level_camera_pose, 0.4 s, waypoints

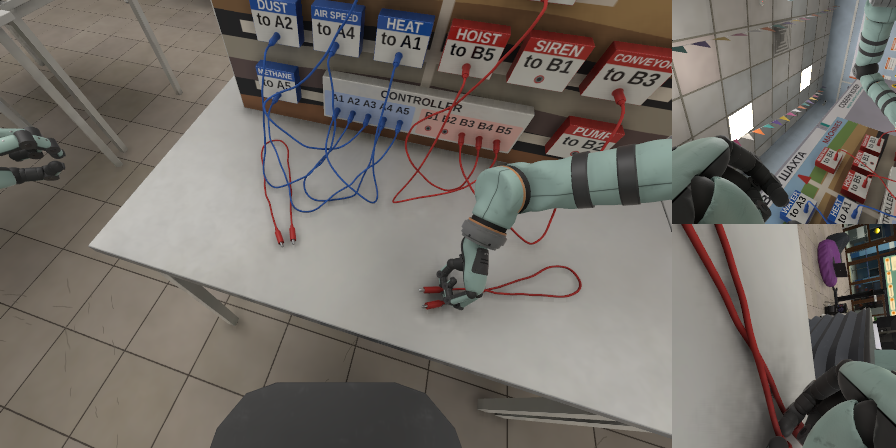R 186 501 169, -50 87 -3, 5 0 -100, 0, tips 14 32 91, 15 47 92, 6 36 62. L -307 241 236, 67 50 54, -62 79 3, 6, tips 15 -26 90, 15 -53 92, 6 -36 62. Base. Head 0 46. Camera 502, 0 85 53, 100 0 0
R546625292450587497505500400000t500500500i500500500m500500500 L423560309567550554438579503006t500500500i500500500m500500500 B500500500 E500500

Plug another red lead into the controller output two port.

R546625293450587498505500400000t502511494i502490494m500500496 L423560309567551554438579503007t501500500
